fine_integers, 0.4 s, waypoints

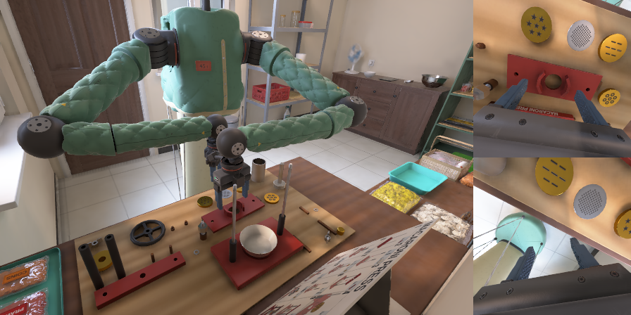R 428 -73 39, 0 1 -100, 81 -58 0, 68. L 637 -83 71, -1 4 -100, -25 97 4, 90. Base. Camera 1212 -306 571, -81 33 -49, 36 93 3
42765,-7331,3931,-27918,-14304,-55,6786,63707,-8270,7078,3947,-31108,-651,8985,0,0,0

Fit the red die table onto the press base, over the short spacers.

42767,-7324,3934,-27920,-14304,-53,6785,63709,-7782,3691,3977,-31287,-717,8985,1,6,4
